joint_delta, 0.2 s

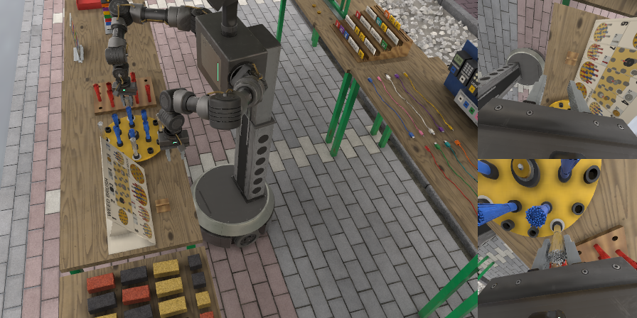R joints 93 37 -114 109 -68 -5 96, 477 -264 945, 0 0 -100, 91 -42 0, 26. L joints 130 45 -128 129 -67 16 -113, 420 319 1123, 0 0 -100, 98 -19 0, 42. Torso joints 832. Base. Camera 703 1362 2343, -31 -58 -75, -90 43 4

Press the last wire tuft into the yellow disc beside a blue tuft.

R490498498493506492495487 B500500500
